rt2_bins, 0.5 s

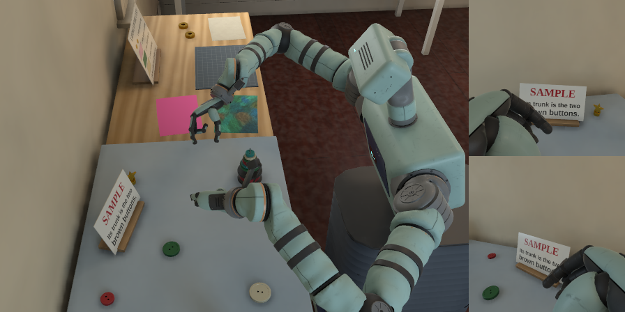R 594 -62 181, -3 74 -67, 100 4 0, 28, tips 12 11 105, 12 67 106, 5 36 62. L 593 142 182, 8 -74 -67, -99 -11 0, 22, tips 13 -15 104, 13 -64 105, 6 -37 62. Base. Camera 579 906 994, -5 -74 -67, -100 7 -1

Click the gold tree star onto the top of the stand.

0 128 128 128 128 128 128 166 128 128 128 128 128 128 128 128 128 128 129 128 128 128 128 184 128 128 128 128 128 128 128 128 128 129 181 128
